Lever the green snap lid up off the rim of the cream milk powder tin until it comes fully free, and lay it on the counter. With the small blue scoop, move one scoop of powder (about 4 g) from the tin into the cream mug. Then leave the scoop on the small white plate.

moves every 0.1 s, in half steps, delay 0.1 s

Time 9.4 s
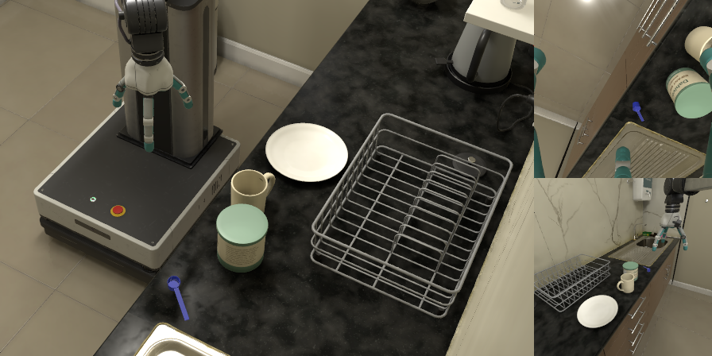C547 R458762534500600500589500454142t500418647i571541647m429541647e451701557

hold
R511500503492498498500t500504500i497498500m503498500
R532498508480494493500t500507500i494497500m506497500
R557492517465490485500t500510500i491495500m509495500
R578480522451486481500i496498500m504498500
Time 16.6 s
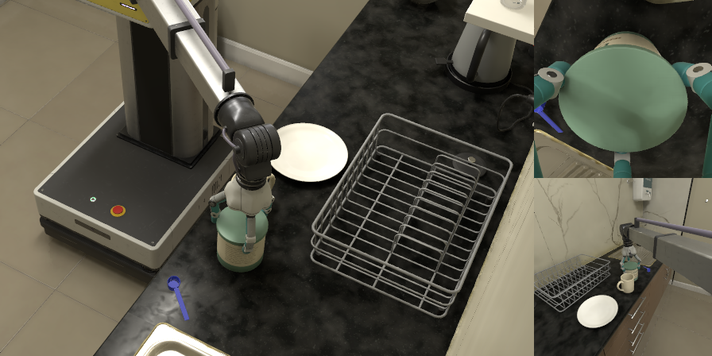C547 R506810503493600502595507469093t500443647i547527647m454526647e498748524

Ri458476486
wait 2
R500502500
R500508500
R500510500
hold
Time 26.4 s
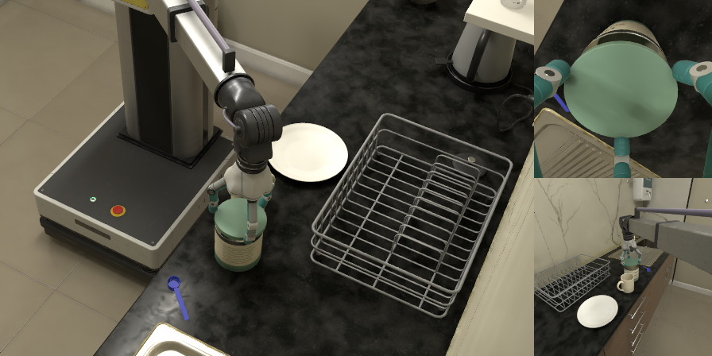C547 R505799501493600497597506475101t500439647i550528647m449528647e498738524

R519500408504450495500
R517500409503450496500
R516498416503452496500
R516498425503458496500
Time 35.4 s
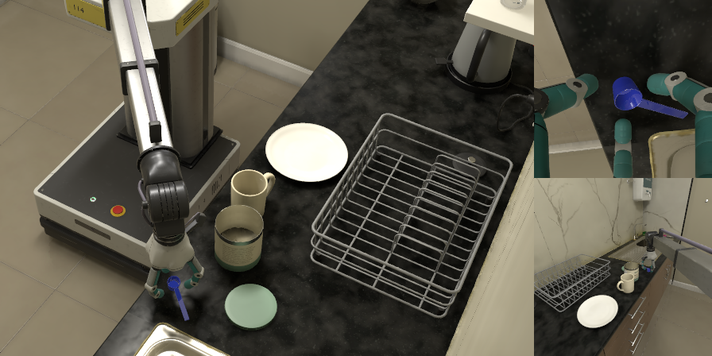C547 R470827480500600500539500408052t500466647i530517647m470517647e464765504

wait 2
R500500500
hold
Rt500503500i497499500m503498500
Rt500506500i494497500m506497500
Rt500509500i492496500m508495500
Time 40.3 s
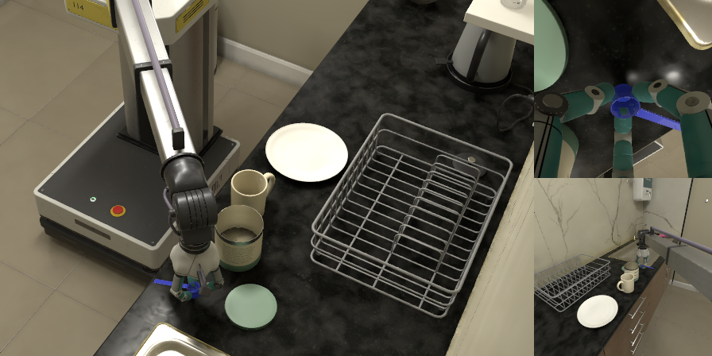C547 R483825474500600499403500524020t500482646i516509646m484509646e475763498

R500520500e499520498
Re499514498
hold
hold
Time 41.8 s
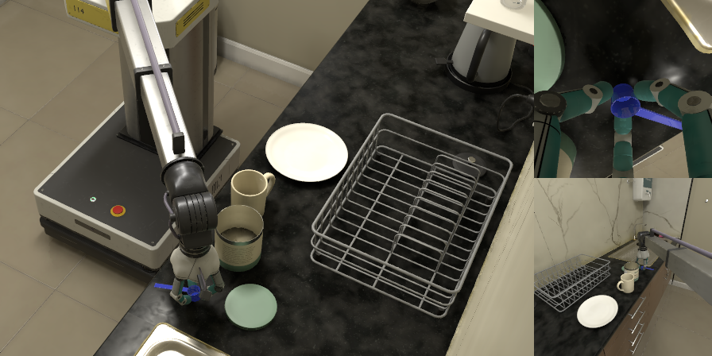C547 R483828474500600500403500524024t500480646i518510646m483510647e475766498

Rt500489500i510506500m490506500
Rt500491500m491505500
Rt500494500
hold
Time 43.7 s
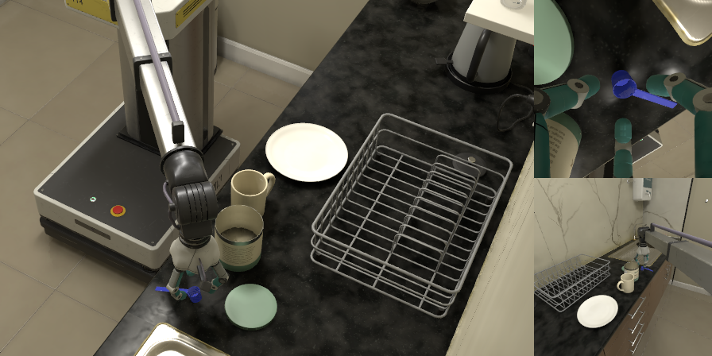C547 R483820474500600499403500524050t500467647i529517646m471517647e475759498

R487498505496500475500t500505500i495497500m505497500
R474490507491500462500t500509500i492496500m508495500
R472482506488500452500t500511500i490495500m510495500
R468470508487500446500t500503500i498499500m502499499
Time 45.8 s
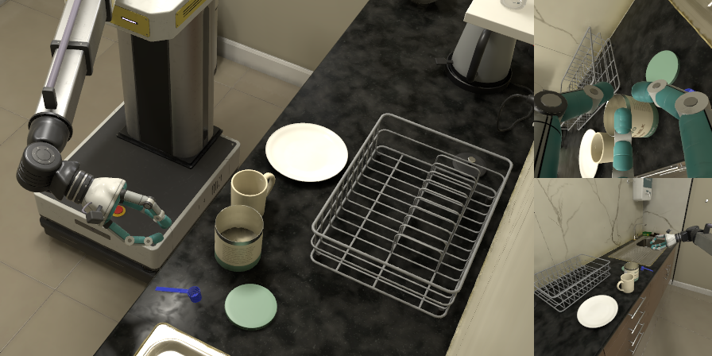C547 R467781478591536478465593508021t500481646i516509646m484509646e411759517

R500546500e499544498
R500558500e501548497
R500562500e504548498
R500558500e502548499
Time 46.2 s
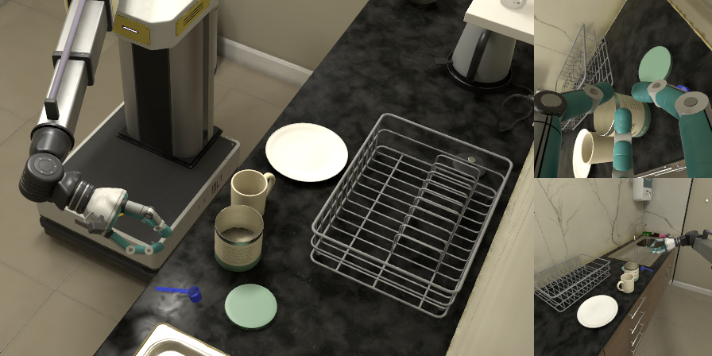C547 R467789478590536478465593508021t500481646i516509646m484509646e411767517

R500556500e501548497
R500556500e501548497
R500554500e499548498
R500552500e499548498
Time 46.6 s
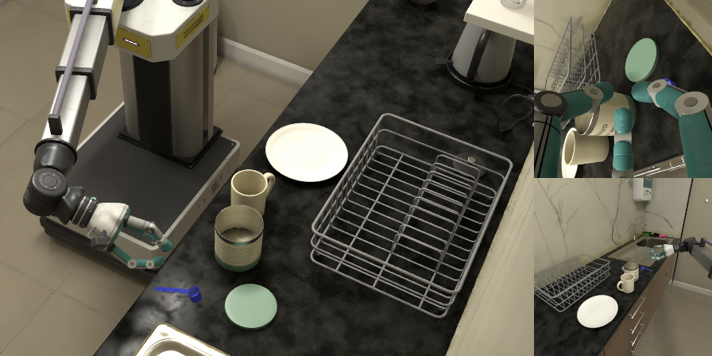C547 R467802478590538478463593509021t500481646i516509646m484509646e412780517

R500552500e499548498
R498554501e499548498
R498554501e499548498
R500552500e499548498
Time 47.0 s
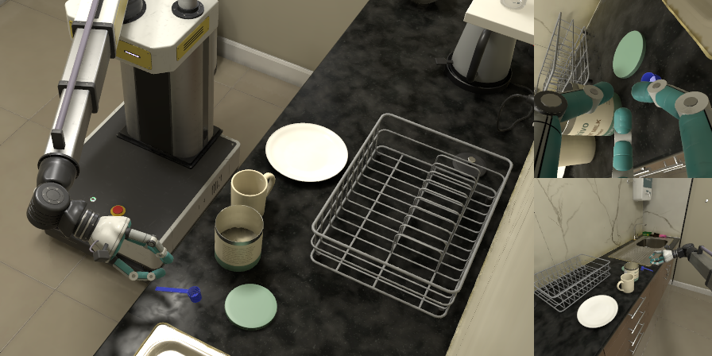C547 R467811478590538478463593508021t500481646i516509646m484509646e411790517

R500544500e499548498
R500532500e497540499
R500516500e497522499
hold
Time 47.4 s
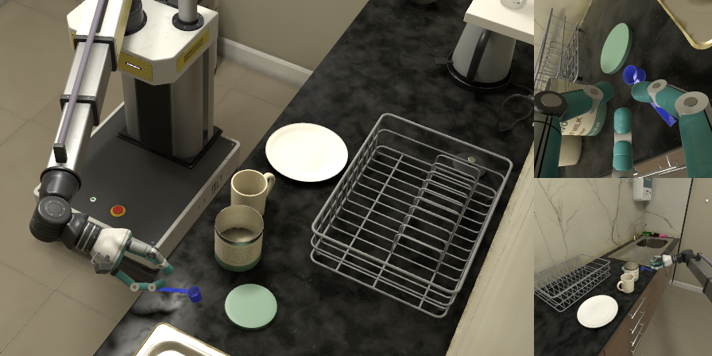C547 R467819478591536478465593508021t500481646i516509646m484509646e411797517

hold
R500500500
hold
hold
R510518497503500510500
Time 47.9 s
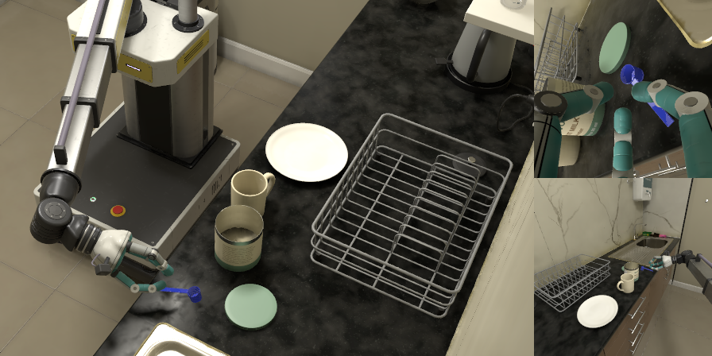C547 R467819478591536478465593508021t500481646i516509646m484509646e411797517

R518538495506498519500
R521550493507498526500
R513550495505500527500
R505534497503500519500
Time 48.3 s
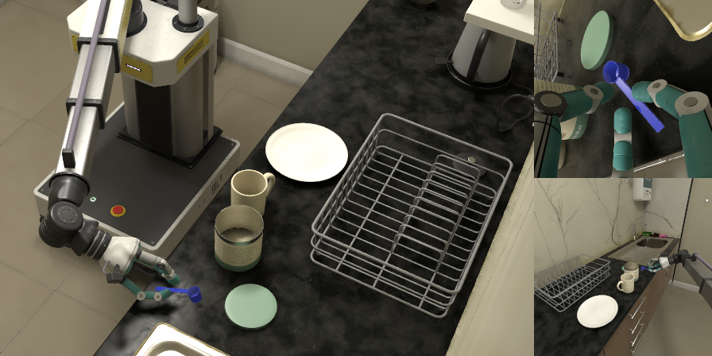C547 R470827477585548480453588511021t500481646i516509646m484509646e416797515

hold
Ri500504501m499504501
hold
Ri501506501m499506502
R502502499500500500500t500503500i497504501m502504501
Rt500505500i496503501m504503501
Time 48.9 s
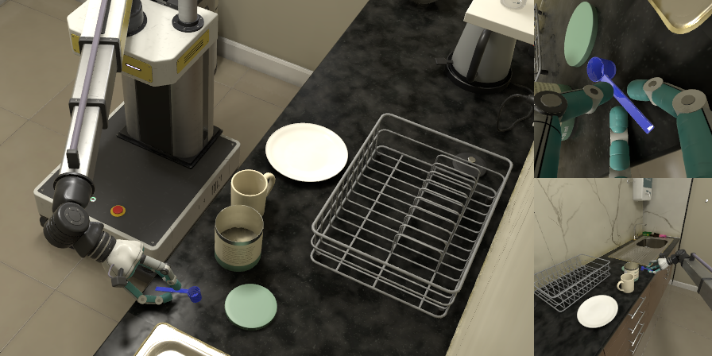C547 R470830477582553480448585512018t500481646i516504645m484504645e418797514

Ri495503501
Rt500505500i494502501m505503501
Rt500505500i494502501m505503501
Rt500505500i494502501m506502501
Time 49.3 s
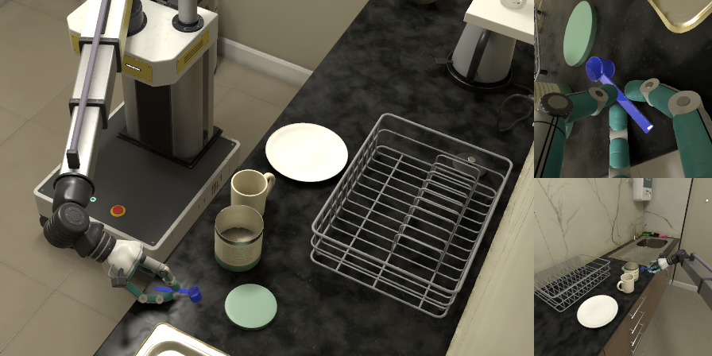C547 R470830477582553480448585512010t500487647i513502646m487502646e418797514

Rt500499500i498504500m506502500
Rt500503498i495501498m505502498
Rt500506496i491499495m508499495
Rt500506497m507500496
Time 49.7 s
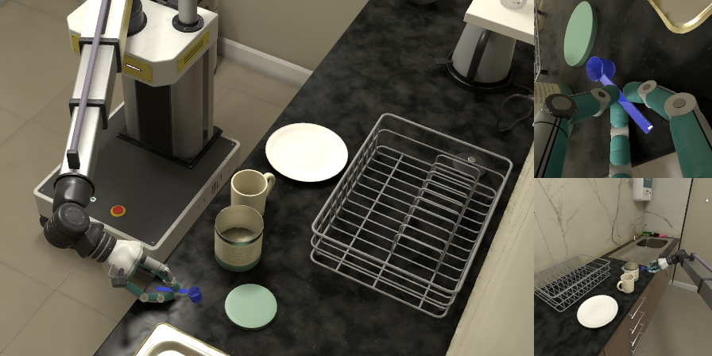C547 R470830477582553480448585512006t500489646i511502646m489502646e418797514

Ri491498496
R500500500t500503499m507499497
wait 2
R500498500
R500492500e500490500
R500480500e500478500
R500464500e500464500
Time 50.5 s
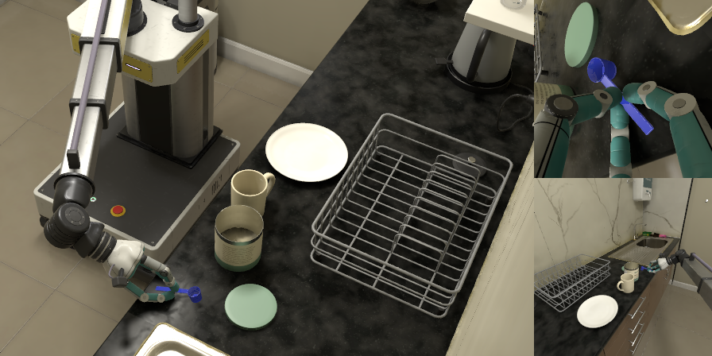C547 R470829477582553480448585512005t500491645i511503646m489503646e418797514

R500454500m508499496e500456500
R500444500t500501500m508499497e498452501
R500438500e496452502
R500438500e496452502
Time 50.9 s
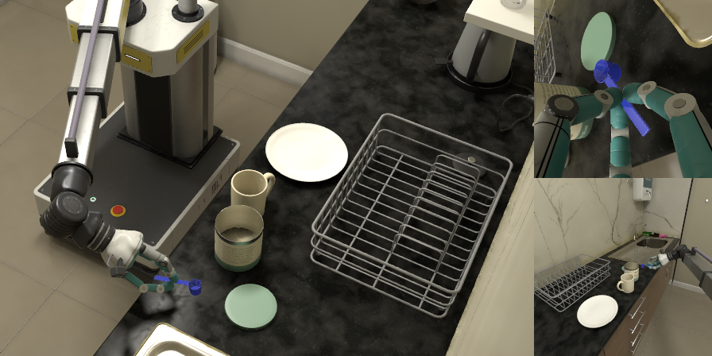C547 R470820477583553480449585512004t500491645i511502646m489503646e418789514

R500444500m508498496e498452501
R500444500e498452501
R500446500e500452500
R500446500m508499496e500452500
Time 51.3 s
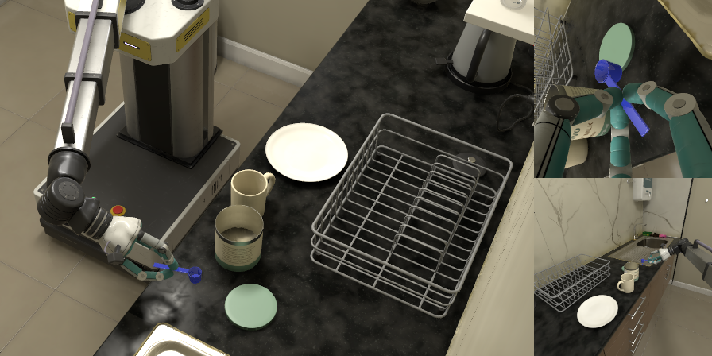C547 R470809477583552480450586512004t500491646i511502646m489503646e418779514

R500444500e498452501
R500444500e498452501
R500446500i491499496m508499497e500452500
R500446500e501452502
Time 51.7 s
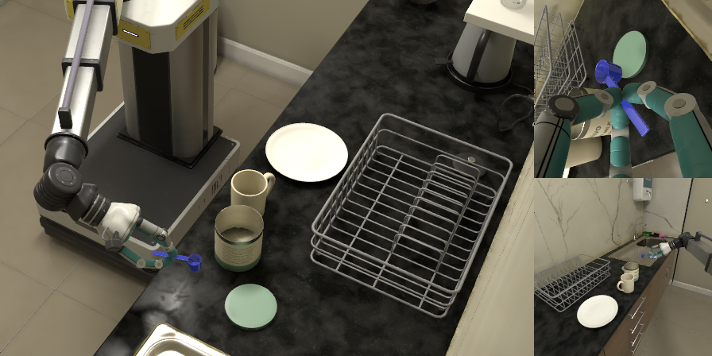C547 R470799477583552480450586512004t500491646i511503646m489503646e418769514

R501446502e501452502
R500444500m509499496e498452501
R500444500e498452501
R500446500e500452500
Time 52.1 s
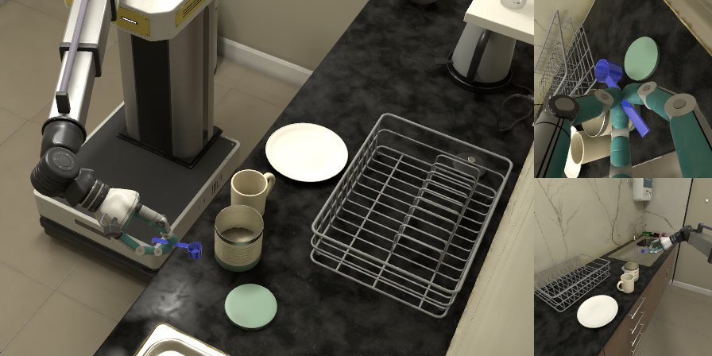C547 R470788477583552480450586512004t500491646i510503646m489503646e418756514

R500448500e501452502
R500456500i491498496e503452501
R500466500e504460500
R500480500e503476501
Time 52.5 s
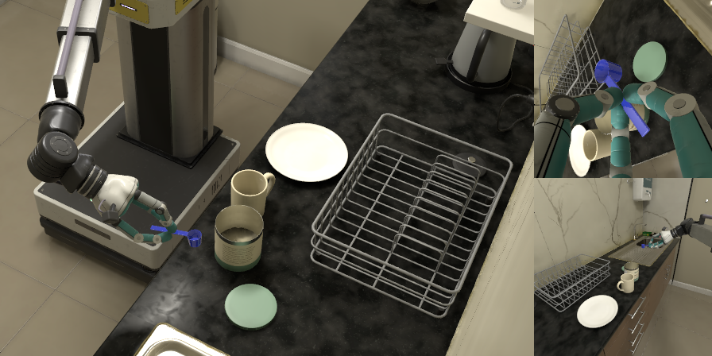C547 R470779477582553480448585512004t500491646i510503646m489503646e419747514

hold
hold
hold
hold
R515506519502504504500
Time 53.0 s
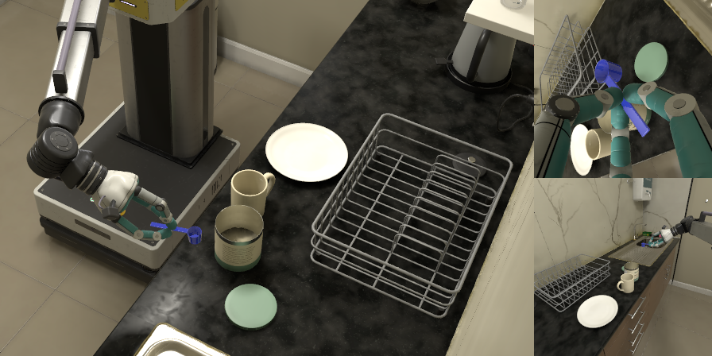C547 R470779477582553480448585512004t500491646i510503646m489503646e419746514

R533514539502506508500
R554522566505510513500
R562528578505512518500
R569530586505514518500
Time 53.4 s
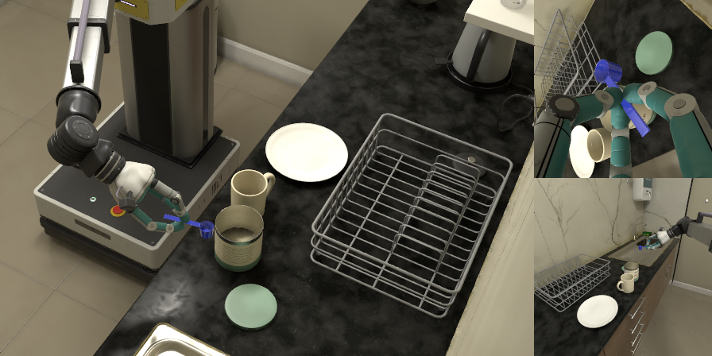C547 R479783488577560477443580518004t500491646i510503646m489503646e429746527

R571528585505514518500
R564526577504514516500
R558522569503512514500
R543518554502510512500
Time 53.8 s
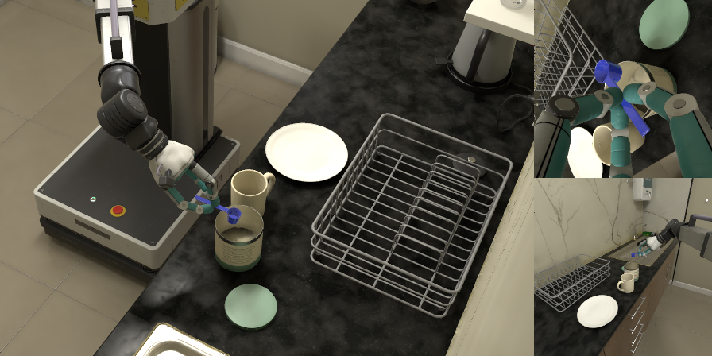C547 R492788503567569472436572525004t500491646i510503646m489503646e445746545

R533512539502508508500
R518506520
hold
hold
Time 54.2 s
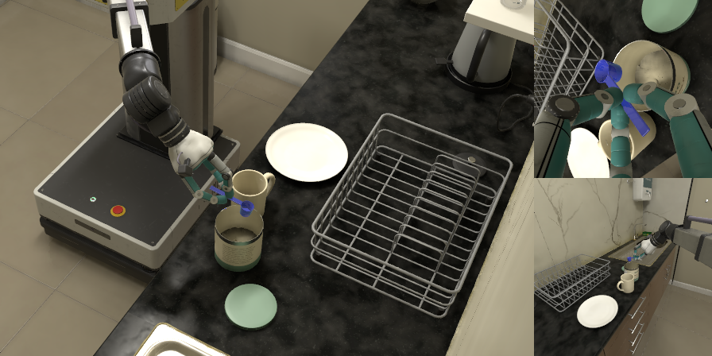C547 R496790508563572470434570529004t500491646i510503646m489503646e451746551

hold
R501514497503498510500m510499496
R503528494508498519500
R510542490513500529500
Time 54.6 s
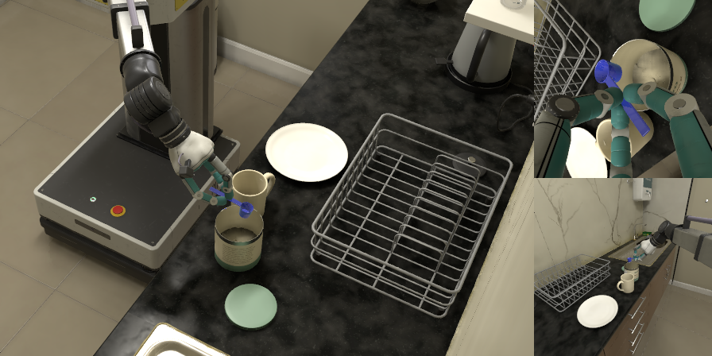C547 R496792508559576473430565529004t500491646i510503646m489503646e453746549

R513548491515500537500
R518548490517500541500
R519542490518500542500i490498495
R523536488520500541500
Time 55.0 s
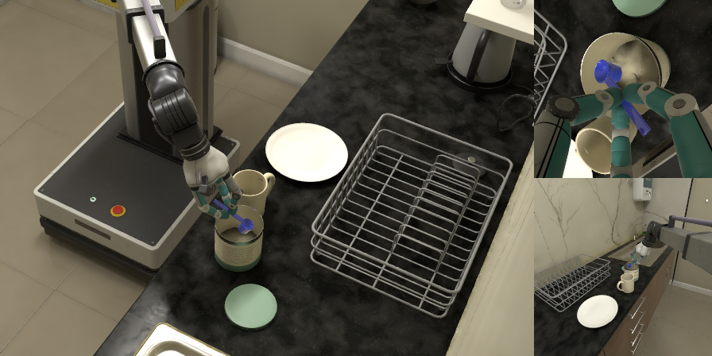C547 R499802506537591482416541536004t500491646i510503646m489503646e467746541

R526530488520500541500
R527522487520500541500
R528514489519500540500
R527508487514500531500m510498495
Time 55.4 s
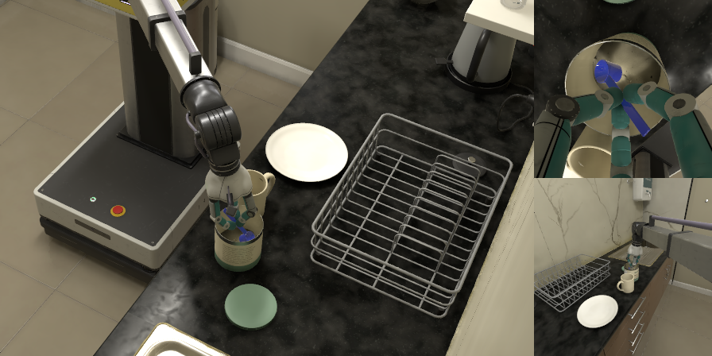C547 R503807504510599496409511539004t500491646i510503646m489503646e487746530

R526502488509500520500
R517500493500500500500
R507498496491500484500
R499494498487500473500
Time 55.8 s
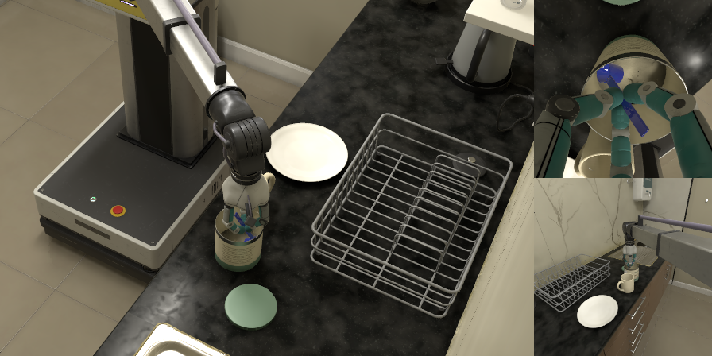C547 R507807503506600497408507539004t500491646i510503646m489503646e492746527

R500490500487500471500
R503488501487500471500t500502498i492498496m507499497
R502484499487500471500
R502482499487500473500
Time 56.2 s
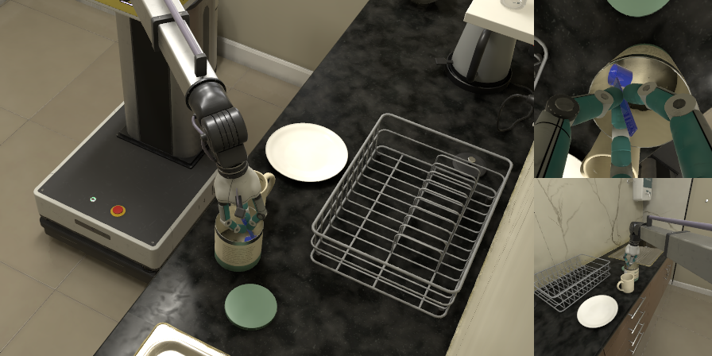C547 R507805502525596488412528538004t500491645i510503646m490503646e482746532

R502482499488500474500t500502499
R502484499490500481500i496498498m503498498
R500486500492500486500t500502500i499498500m500499500
Rt500502499
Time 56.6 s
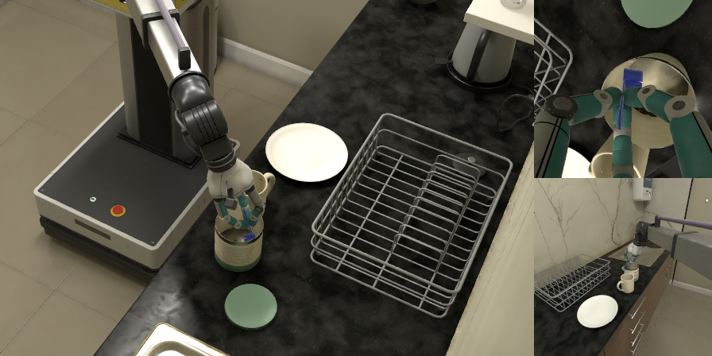C547 R508802502539590482417543535001t500491645i508504645m492504645e475746536

R500496500i499497499m500499500
Rt500503499i499496499
hold
hold
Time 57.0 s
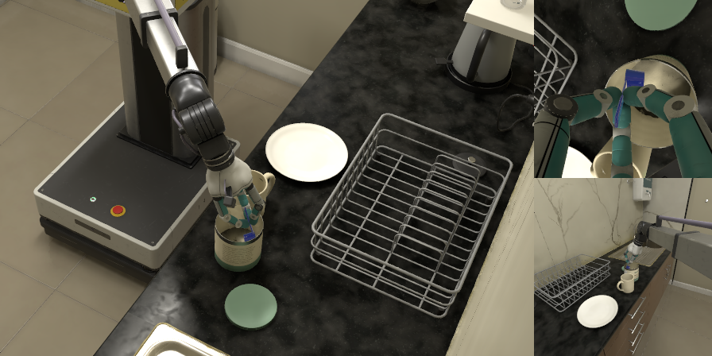C547 R508801502539590481417544535002t500490646i508504646m491503645e475746536

R496508502505500509500
R493518504510500519500t500504498
R491526505515500533500
R488526504519502540500
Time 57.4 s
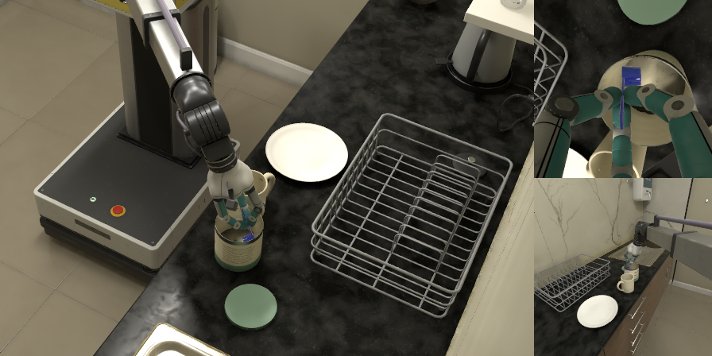C547 R507804503529595487413531537002t500491646i508504646m491503645e480746534

R487520505520502541500t500505497i498496498m501498499
R487512505518502538500i497495498m502497499
R488506504514500531500i496494497m506498498
R493502504510500522500
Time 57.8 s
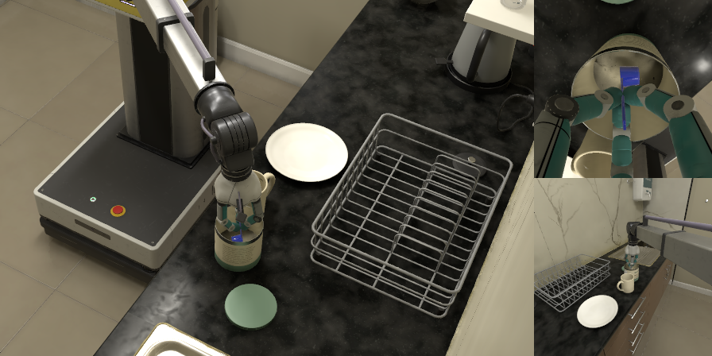C547 R504807504503600498409504540001t500491645i508503646m492503645e491746527

R496500502505500513500t500505498m504500498
Rt500503499i498497498m501500499
hold
R500500500
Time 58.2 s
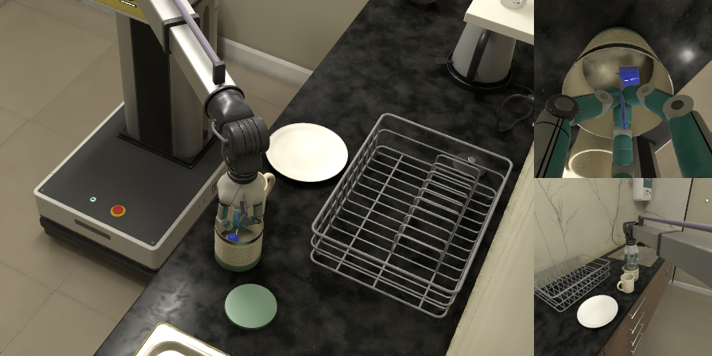C547 R503807504497600501409497540002t500491646i509503646m492504645e493746526

hold
R502500499499496498500
R504500495498490496500
R503500494498488496500
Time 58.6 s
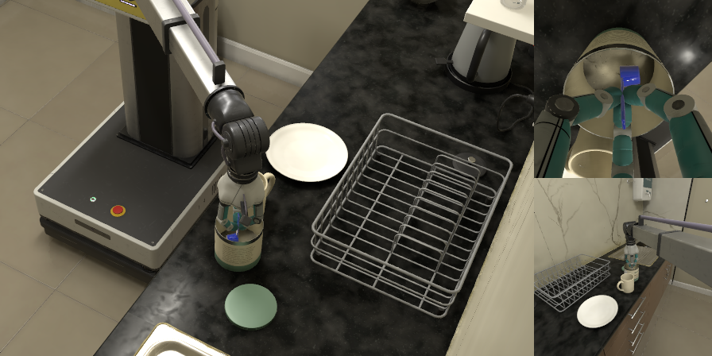C547 R503807504499600500407499538002t500491646i509503646m492504645e493746526

Rt500504498m501498499
hold
hold
hold
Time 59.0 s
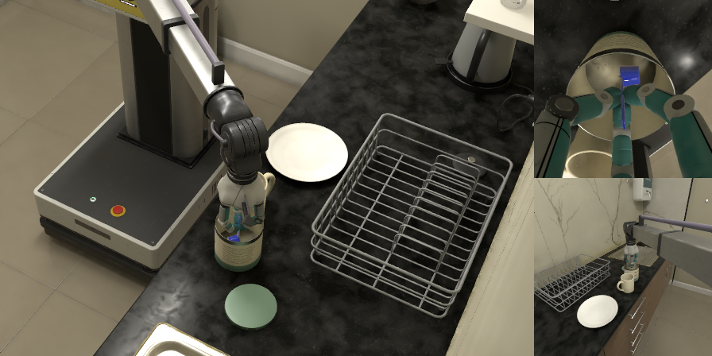C547 R504807503499600500406500535002t500491646i509503646m492503645e493746526

R500502500
R500514500e500514500
R500530500e500530500
R500540500e500540500
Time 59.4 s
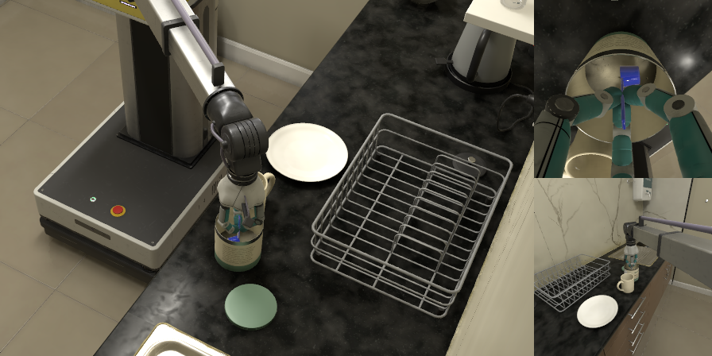C547 R504810503499600500406500535001t500491646i509503646m492503645e493748526

R500536500e500536500
R500522500e500522500
Rt500505498i498497499m502498499
Rt500503498i494498497m504499498
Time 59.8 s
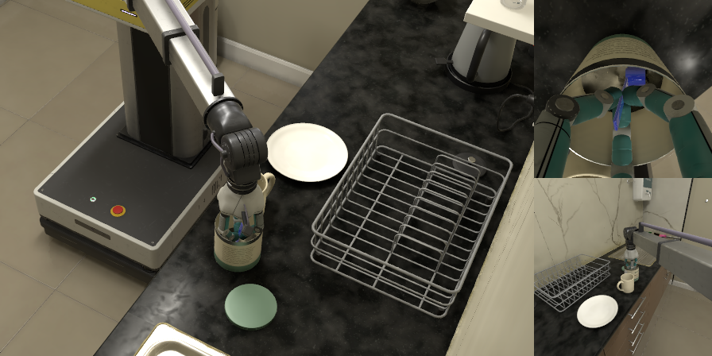C547 R504815503500600499406500535001t500491646i508503646m493503645e493753526

hold
hold
hold
R503502501502500495500
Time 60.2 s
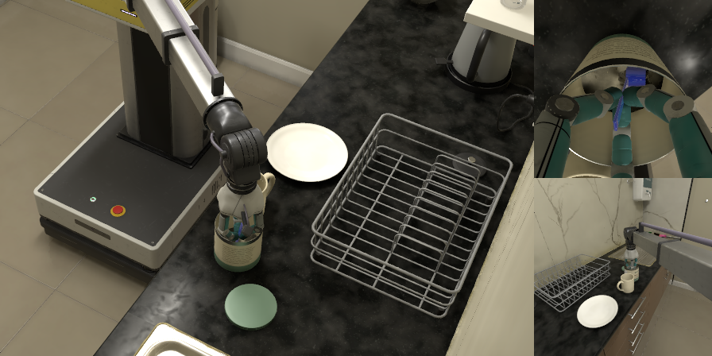C547 R504815503500600499406500535000t500491645i507504645m493503645e493753526

R505500502504500486500
R509500504506500481500
R510498506505500479500i496496497
R510496506506500478500m503498498
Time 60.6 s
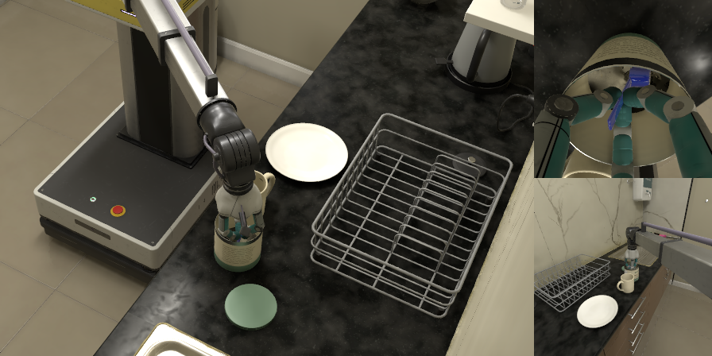C547 R505815504508600502407507535001t500491646i507504645m493503645e490753525

R509492504506500477500t500505498
R508490502506500477500
R508488502506500477500
R508486502506500478500
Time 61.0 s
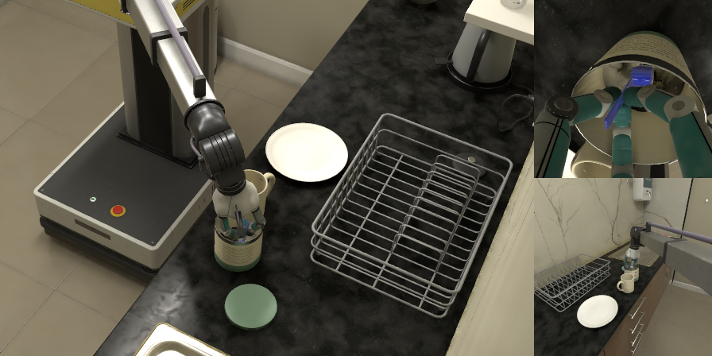C547 R507813505523597506408519535001t500490646i508504645m493503645e484753524

R505484502506500477500
R498482501507500476500
R492480498506500474500t500504498i497496498m502499499
R484476495507500471500t500503499i498496499m501500500
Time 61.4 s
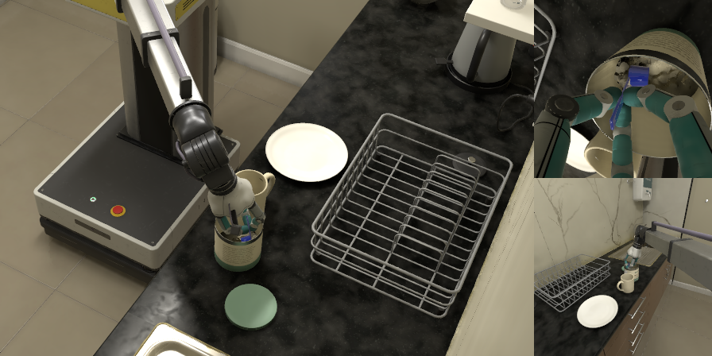C547 R508810505538592510413532536001t500491646i507504645m493503645e477753523

R479470495508500468500
R471464493510500467500
R466458491509500466500
R459450491510500463500
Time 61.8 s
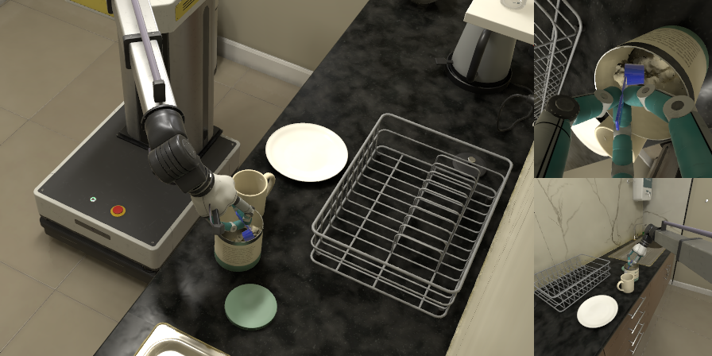C547 R504803504556581514421548539001t500491646i508504646m492504645e465753520

R458444489511500462500
R459440488511500462500t500504498i497496498m502498499
R464440492510500463500t500505497i496495497m503497498
R472446511508502468500
